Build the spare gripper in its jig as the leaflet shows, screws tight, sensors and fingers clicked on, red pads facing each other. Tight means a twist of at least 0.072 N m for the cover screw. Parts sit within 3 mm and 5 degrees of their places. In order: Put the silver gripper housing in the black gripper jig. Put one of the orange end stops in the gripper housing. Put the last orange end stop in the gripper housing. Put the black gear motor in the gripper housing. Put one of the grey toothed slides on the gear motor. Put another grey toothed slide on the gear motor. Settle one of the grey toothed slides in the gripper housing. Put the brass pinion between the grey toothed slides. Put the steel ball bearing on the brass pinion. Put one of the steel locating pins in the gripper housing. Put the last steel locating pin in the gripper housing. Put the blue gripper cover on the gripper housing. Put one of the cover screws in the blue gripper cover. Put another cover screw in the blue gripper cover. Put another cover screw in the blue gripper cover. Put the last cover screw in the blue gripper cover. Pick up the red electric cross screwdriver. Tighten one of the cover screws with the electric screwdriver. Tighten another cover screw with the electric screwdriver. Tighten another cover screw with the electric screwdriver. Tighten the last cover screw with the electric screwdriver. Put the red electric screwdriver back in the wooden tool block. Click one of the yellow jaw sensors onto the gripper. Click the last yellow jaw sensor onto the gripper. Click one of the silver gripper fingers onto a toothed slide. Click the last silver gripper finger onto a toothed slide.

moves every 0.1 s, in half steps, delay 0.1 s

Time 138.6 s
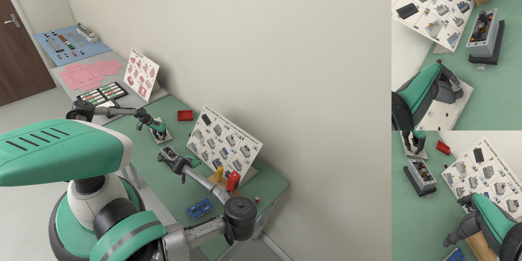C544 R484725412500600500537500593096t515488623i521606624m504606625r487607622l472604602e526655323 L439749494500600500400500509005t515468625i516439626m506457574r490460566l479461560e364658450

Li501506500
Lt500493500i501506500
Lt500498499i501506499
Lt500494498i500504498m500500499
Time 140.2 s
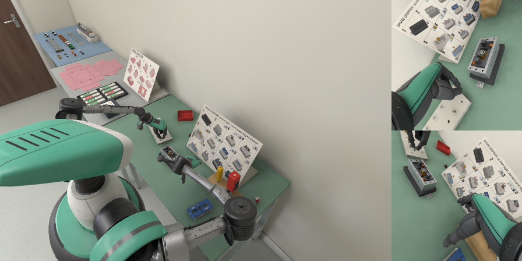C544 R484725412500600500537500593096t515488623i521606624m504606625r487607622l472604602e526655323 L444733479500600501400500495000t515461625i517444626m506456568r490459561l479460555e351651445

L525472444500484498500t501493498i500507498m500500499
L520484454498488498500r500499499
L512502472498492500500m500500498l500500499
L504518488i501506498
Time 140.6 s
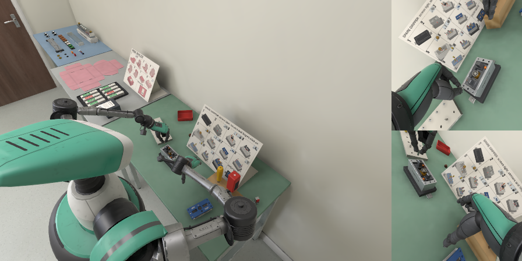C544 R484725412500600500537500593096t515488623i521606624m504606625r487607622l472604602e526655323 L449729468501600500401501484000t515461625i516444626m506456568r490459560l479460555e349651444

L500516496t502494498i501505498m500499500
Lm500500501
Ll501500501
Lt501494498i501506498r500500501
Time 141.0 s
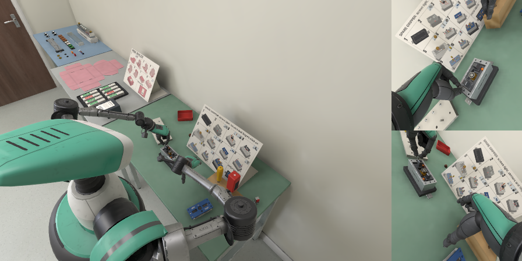C544 R484725412500600500537500593096t515488623i521606624m504606625r487607622l472604602e526655323 L449731467501600500401501483000t515461625i516444626m507456567r490458560l478460554e350651444

L500500500500500498500
L496502502502500492500
L492504502502500486500
L492508502502500488500
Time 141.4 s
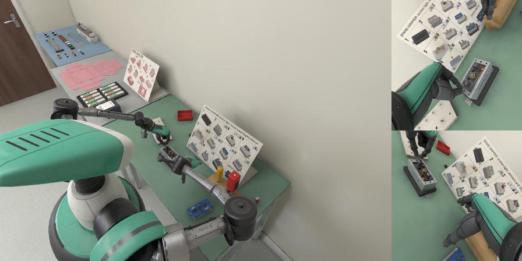C544 R484725412500600500537500593096t515488623i521606624m504606625r487607622l472604602e526655323 L449731467505600501401505483000t516461625i516444626m507456568r490458561l479460555e348651443

L494510502
L498506502500498498500
hold
hold
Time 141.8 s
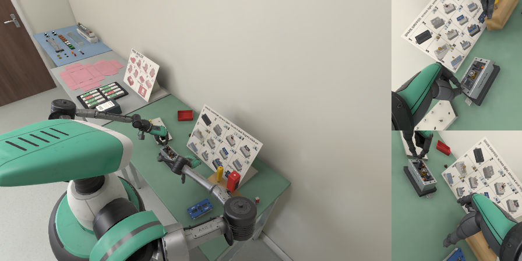C544 R484725412500600500537500593096t515488623i521606624m504606625r487607622l472604602e526655323 L448733468509600501402509483000t516461625i516444626m507456568r490458561l479460555e347651442

hold
hold
L498500498500500498500
hold
L500502498
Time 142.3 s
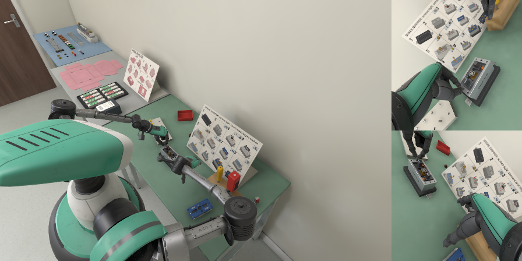C544 R484725412500600500537500593096t515488623i521606624m504606625r487607622l472604602e526655323 L448733468510599501402510483000t516461625i516444626m507456568r490458561l479460555e347651442

L500502498
L500504498
L500504500
L500504500
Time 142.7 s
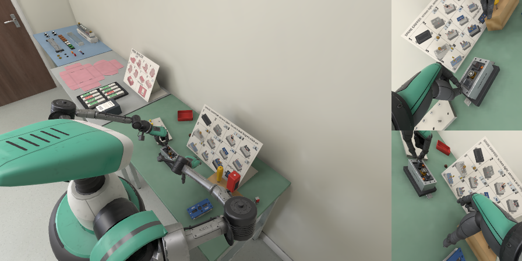C544 R484725412500600500537500593096t515488623i521606624m504606625r487607622l472604602e526655323 L448734467510599501402510483000t516461625i516444626m507456568r490458561l479460555e347651442

hold
L500500500
hold
hold
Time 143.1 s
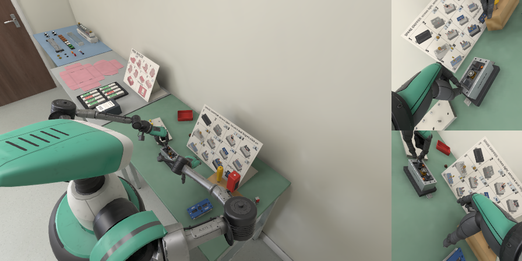C544 R484725412500600500537500593096t515488623i521606624m504606625r487607622l472604602e526655323 L448734468510599501402510483000t516460625i516444626m507456568r490458561l479460555e347651442

hold
hold
hold
L500496498
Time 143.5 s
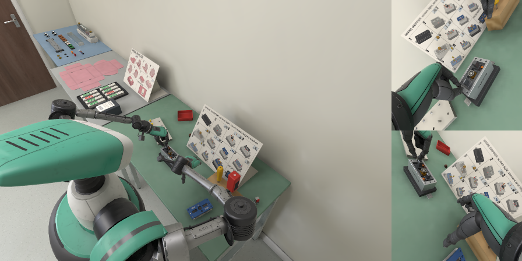C544 R484725412500600500537500593096t515488623i521606624m504606625r487607622l472604602e526655323 L448734468510599501402510483000t516460625i516444626m507456568r490458561l479460555e347651442

L500492500
L500492500
hold
hold
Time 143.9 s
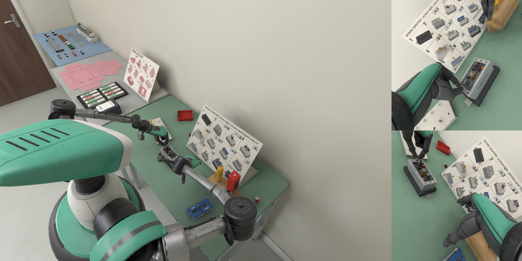C544 R484725412500600500537500593096t515488623i521606624m504606625r487607622l472604602e526655323 L448733467510599501402510483000t516461625i516444626m507456568r490458561l479460555e347651442

hold
L500500502502500500500
L500502502504500500500
hold
L500500500
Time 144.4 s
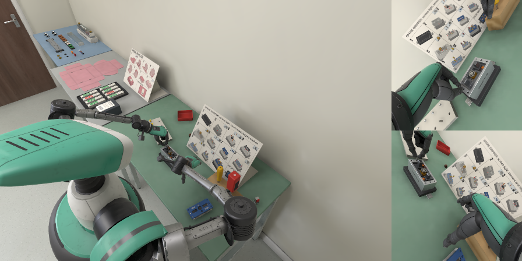C544 R484725412500600500537500593096t515488623i521606624m504606625r487607622l472604602e526655323 L448733468510599503402510483000t516461625i516444626m507456568r490458561l479460555e347651442

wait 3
L500500500500500502500
hold
L500500500
L500502500
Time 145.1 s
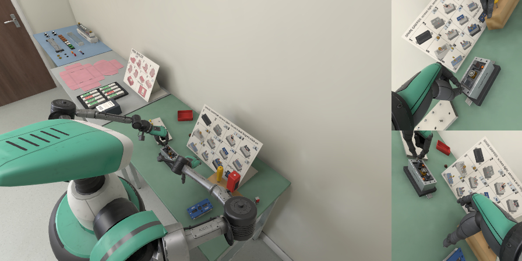C544 R484725412500600500537500593096t515488623i521606624m504606625r487607622l472604602e526655323 L448733468509600503402509483000t516461625i516444626m507456568r490458561l479460555e347651442

L500504500
L500504498
L500504498
hold
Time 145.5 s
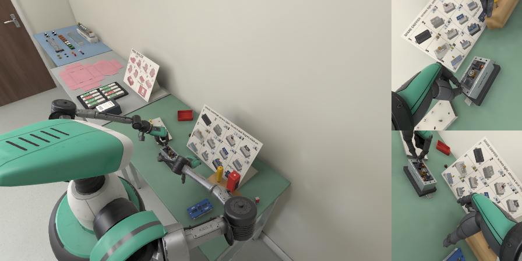C544 R484725412500600500537500593096t515488623i521606624m504606625r487607622l472604602e526655323 L448734468509600503402509483000t516461625i516444626m507456568r490458561l479460555e347651442

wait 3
L500502500
L500504500
L500508500
L500508500
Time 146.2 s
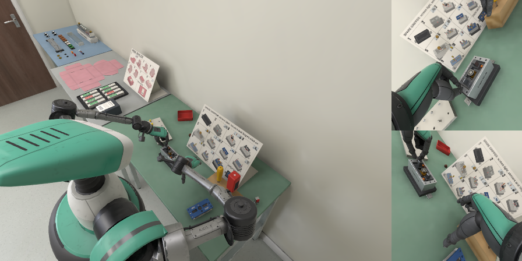C544 R484725412500600500537500593096t515488623i521606624m504606625r487607622l472604602e526655323 L448735468509600503402509483000t516461625i516444626m507456568r490458561l479460555e348651443

L500506500
L500500500
hold
L500500500
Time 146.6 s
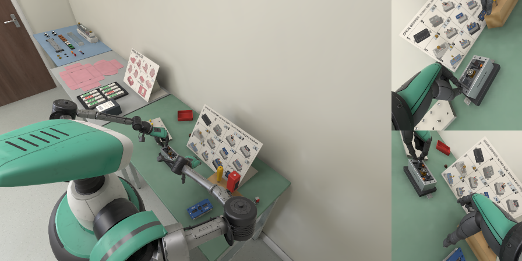C544 R484725412500600500537500593096t515488623i521606624m504606625r487607622l472604602e526655323 L448736468509600503402509483000t516461625i516444626m507456568r490458561l479460555e348651443

hold
hold
hold
Lt500495499i501504499
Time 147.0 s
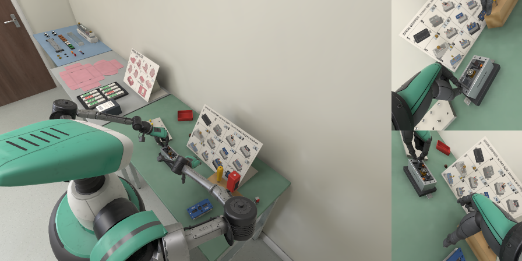C544 R484725412500600500537500593096t515488623i521606624m504606625r487607622l472604602e526655323 L448736468509600503402509483000t516461625i516444626m507456568r490458561l479460555e348651443

Lt500498500i500502500
Lt500501500i500499500
Lt500502500
Lt500503499i500499499
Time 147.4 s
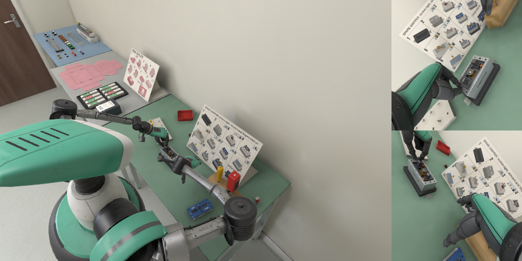C544 R484725412500600500537500593096t515488623i521606624m504606625r487607622l472604602e526655323 L448735468509600503402509483000t515461625i516443626m507456568r490458561l479460555e348651443

Lt500503500i499498500
Lt500507500i499495500m500500501
Lt500507500i499496500m500500502r500500502l500500502
Li500498500m500501504l500501503
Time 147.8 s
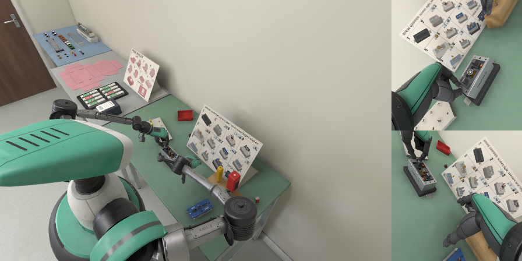C544 R484725412500600500537500593096t515488623i521606624m504606625r487607622l472604602e526655323 L448736468509600503402509483002t515465624i515440626m507456568r490458561l479460555e348651443

Lt500502500l500501504
L500496500t500499500m500501503r499500502
L500480500m500500502
L498462504r500500502
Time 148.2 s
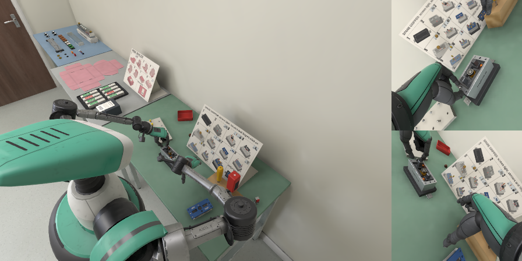C544 R484725412500600500537500593096t515488623i521606624m504606625r487607622l472604602e526655323 L448735468509600503402509483005t515468624i516439626m507457572r490458563l479461559e347651442

L488464530498500502500m500499501r500501501
L475480560498500504500r500501501
L465506586498502506500r500501501
L461526602498502508500
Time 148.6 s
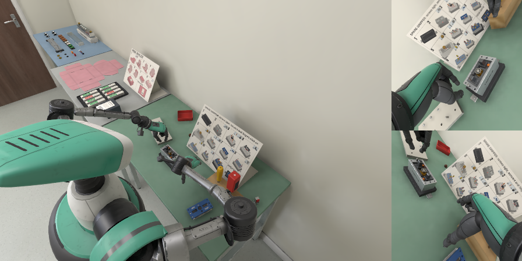C544 R484725412500600500537500593096t515488623i521606624m504606625r487607622l472604602e526655323 L445729474508600502402508483005t515468624i516439626m507457574r490459565l479461559e346650442

L461534600498500508500
L465530588498500506500
L471528572500500506500
L477530554
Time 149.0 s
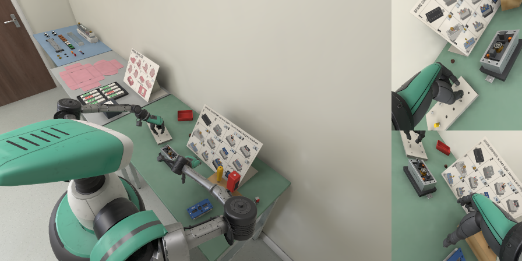C544 R484725413500600500537500593096t515488623i521606624m504606625r487607622l472604602e526655323 L437735495503600500401503484005t515468624i516439626m507457574r490460565l479461559e353652446

L484532530
L494528512500500502500
L498518504
L500506500
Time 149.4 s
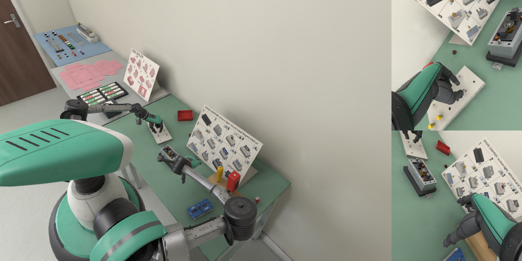C544 R484725412500600500537500593096t515488623i521606624m504606625r487607622l472604602e526655323 L434742503501600499401501484005t515468624i516439626m507457574r490460565l479461559e358656448

hold
hold
L500508500502500500500
L500518500
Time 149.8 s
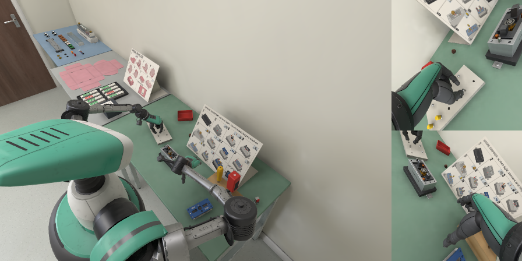C544 R484725412500600500537500593096t515488623i521606624m504606625r487607622l472604602e526655323 L434743503500600500401500484005t515468624i516439626m507457574r490460565l479461559e359656448

L500522500
L498520500
L498518500
L500514500
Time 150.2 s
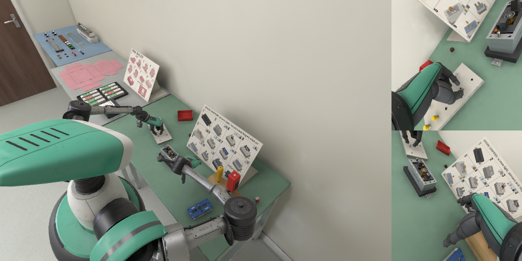C544 R484725412500600500537500593096t515488623i521606624m504606625r487607622l472604602e526655323 L434748503500600500401500484005t515468624i516439626m507457574r490460565l479461559e360658449

hold
hold
hold
Lt500495500i501506500
hold
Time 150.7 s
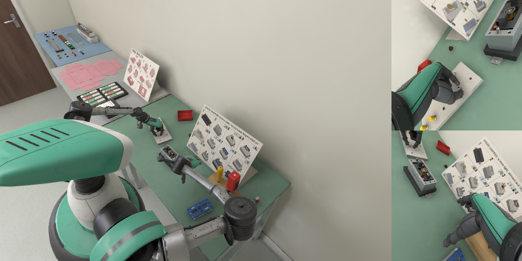C544 R484725412500600500537500593096t515488623i521606624m504606625r487607622l472604602e526655323 L434749503500600500401500484005t515468624i516439626m507457574r490460565l479461559e361658449

Lt500495500i501507500
Lt499495500i500506500
Lt500498500
Lt501495498i501506497
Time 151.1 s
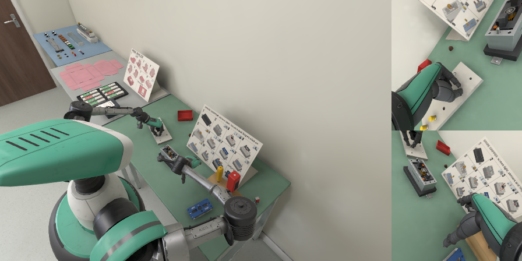C544 R484725412500600500537500593096t515488623i521606624m504606625r487607622l472604602e526655323 L434749503500600500401500484000t515463625i516444627m507457574r490460565l479461559e361658449

Lt501494497i501506497m500500497r500500497l500500498
Lt501492497i501504498
Lt501493498m500500497r500500497l501500497
L498500500m500500497r500500497
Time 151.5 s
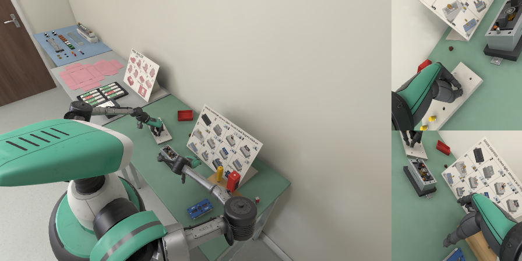C544 R484725412500600500537500593096t515488623i521606624m504606625r487607622l472604602e526655323 L434749503501600500401501484000t515465625i517448626m507456571r490460563l478461558e361658449

Li500502498m500500497l501499498
hold
Lm500500498r500499498l500499498
hold
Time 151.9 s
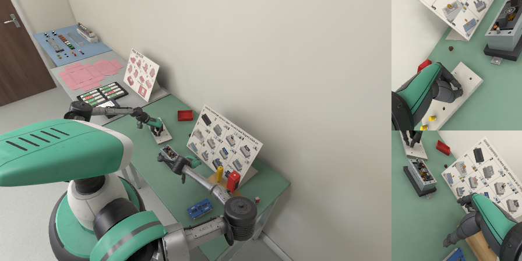C544 R484725412500600500537500593096t515488623i521606624m504606625r487607622l472604602e526655323 L434749503501600500401501484000t515465625i517448626m507456568r490459560l479460555e361658449

L500496500
L500480500
L502460496
L508440482
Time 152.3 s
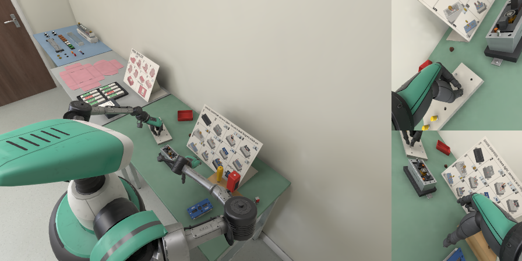C544 R484725413500600500537500593096t515488623i521606624m504606625r487607622l472604602e526655323 L434745503500600500401500484000t515465625i517448626m507456567r490459559l479460554e359657448

L520428466
L531420448
L541420434
L547430422
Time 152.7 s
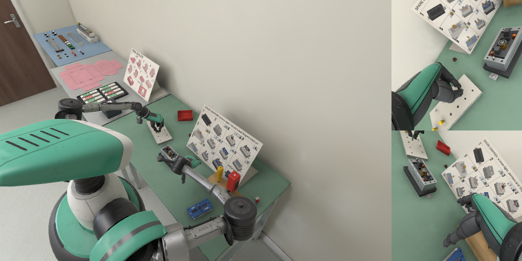C544 R484725412500600500537500593096t515488623i521606624m504606625r487607622l472604602e526655323 L440729492500600501401500484000t515465625i517449625m507456567r490459559l479460554e352651445

L553446413
L557466407498498498500
L559486401
L559502401
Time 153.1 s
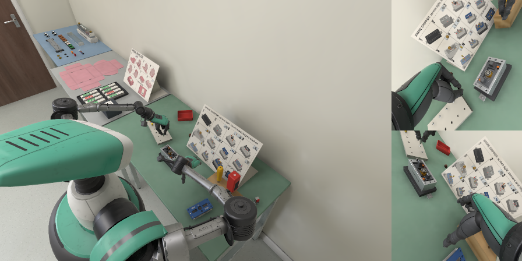C544 R484725412500600500537500593096t515488623i521606624m504606625r487607622l472604602e526655323 L451721472501600501401501483000t515465625i517449625m507456567r490459559l479460554e350650444

L557512405e528504518
L551518413e532504518
L545522424500500498500e536506518
L535526438t502492498i500501499
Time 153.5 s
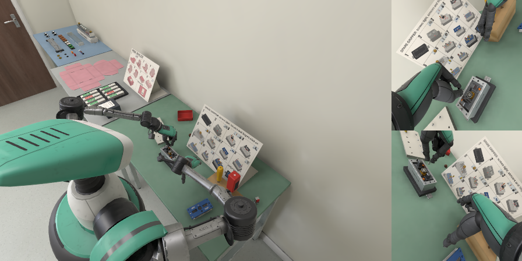C544 R484725412500600500537500593096t515488623i521606624m504606625r487607622l472604602e526655323 L461724456501600501401501483000t515465625i517449625m507456567r490459559l479460554e355651447

L528524454
L516526472
L506526488
L500518498
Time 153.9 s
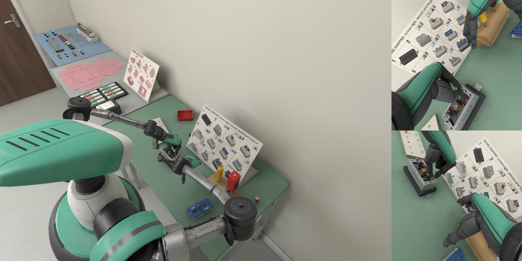C544 R484725412500600500537500593096t515488623i521606624m504606625r487607622l472604602e526655323 L466730447501600501402501483000t515465625i517448626m507456567r490459559l479460554e361653450

hold
L500500500
hold
hold
L500502500502500498500
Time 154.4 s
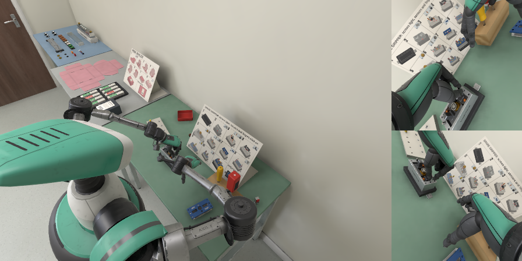C544 R484725412500600500537500593096t515488623i521606624m504606625r487607622l472604602e526655323 L466731447501600500402501483000t515465625i517448626m507456567r490459559l479460554e362654450

L500504500504500498500
L498504498
hold
L500500500
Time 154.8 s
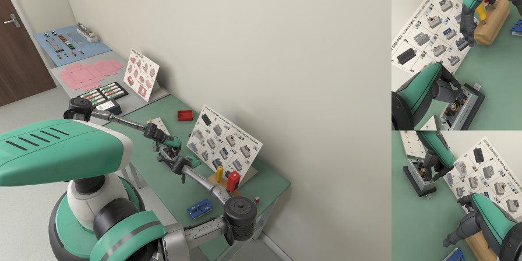C544 R484725412500600500537500593096t515488623i521606624m504606625r487607622l472604602e526655323 L466732447502600502402502483000t515465625i517448626m507456567r490459559l479460554e362654450

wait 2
L500500500
L500502502
L500504502
L500504500
L500504500
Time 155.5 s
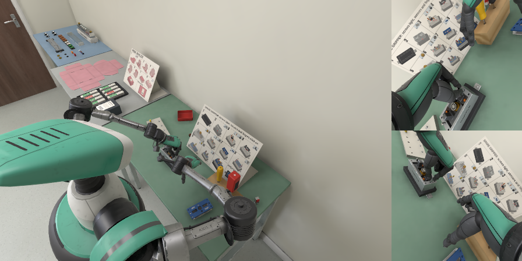C544 R484725412500600500537500593096t515488623i521606624m504606625r487607622l472604602e526655323 L466732447502600502402502483000t515465625i517448626m507456567r490459559l479460554e362654450

L500504500
L500504500
hold
L500502500
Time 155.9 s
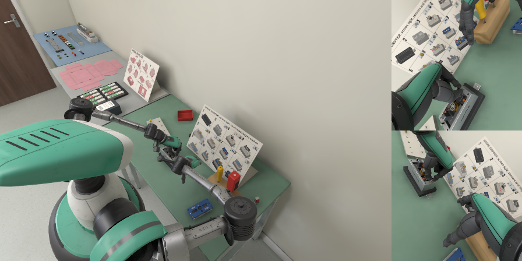C544 R484725412500600500537500593096t515488623i521606624m504606625r487607622l472604602e526655323 L466733447502600502402502483000t515465625i517448626m507456567r490459559l479460554e363655450

hold
hold
hold
L500502498
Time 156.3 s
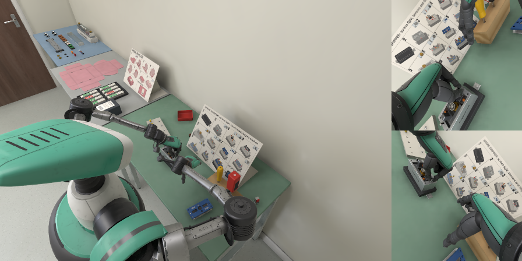C544 R484725412500600500537500593096t515488623i521606624m504606625r487607622l472604602e526655323 L466734447502600502402502483000t515465625i517448626m507456567r490459559l479460554e363655450

L500506498
L500508500
L500508500
hold
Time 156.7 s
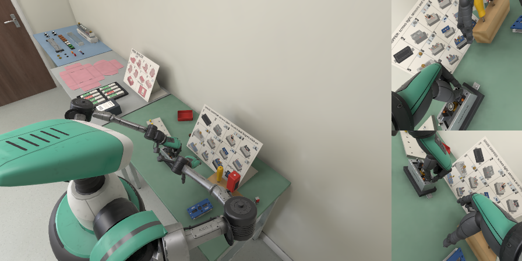C544 R484725412500600500537500593096t515488623i521606624m504606625r487607622l472604602e526655323 L466735447502600502402502483000t515465625i517448626m507456567r490459559l479460554e363655450

hold
hold
Lt501496499i500501500
Lt500501500i500499500
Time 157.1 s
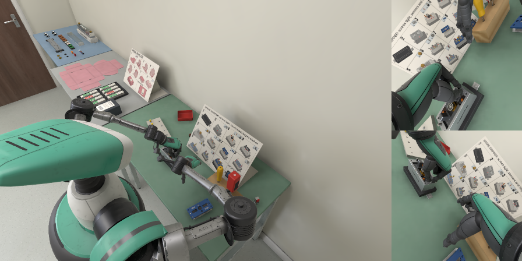C544 R484725412500600500537500593096t515488623i521606624m504606625r487607622l472604602e526655323 L466736447502600502402502483000t515465625i517448626m507456567r490459559l479460554e363655450

hold
Lt500502500i500499500
Lt500501500i499496501
L498500500t500502499i499495501
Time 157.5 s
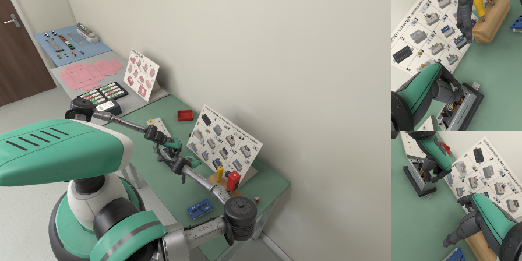C544 R484725412500600500537500593096t515488623i521606624m504606625r487607622l472604602e526655323 L467736447502600502402502483000t515468625i517449626m507456567r490459559l479460554e363655450

Lt500506499i498486500m500500503r500500502l500500502
Lt500504500i499489500m500500505r500501504l500502503
Lt500501500i499493499m500500506r500501505
Lt500497500i500499499m500501503r500501504l501501503
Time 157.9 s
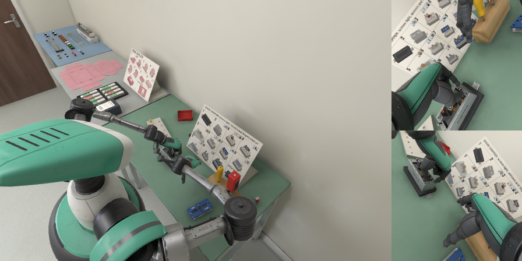C544 R484725412500600500537500593096t515488623i521606624m504606625r487607622l472604602e526655323 L466736447502600502402502483010t515472625i515438626m507456571r490460562l479461556e363655450

L500492500t500495500i500501500m499500502
L500476500r500500502
L500464500l500500501
L502458500m500500501l500500501
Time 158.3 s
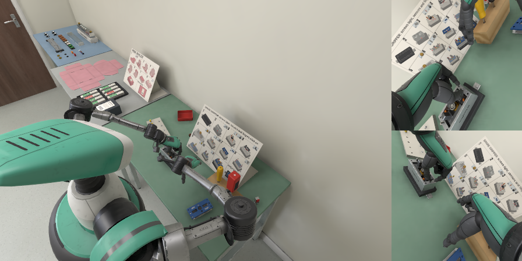C544 R484725412500600500537500593096t515488623i521606624m504606625r487607622l472604602e526655323 L466731447502600502402502483005t515467625i516439626m506457573r490460566l479461559e362654450

L502462500
L500468500
L500480500
L500490498
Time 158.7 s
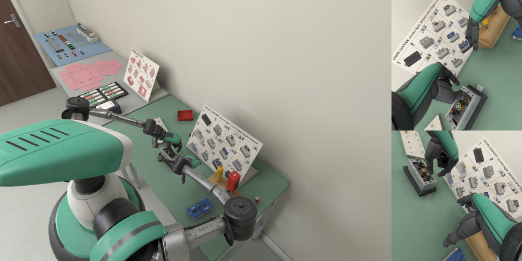C544 R484725412500600500537500593096t515488623i521606624m504606625r487607622l472604602e526655323 L466725447502600502402502483004t515467625i516439626m506457574r490460566l479461559e360653449

hold
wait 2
Lt500501500i500498500m500500501
L500500500t500510502i500487502m499499512
Lt500526502i502472502m499491531
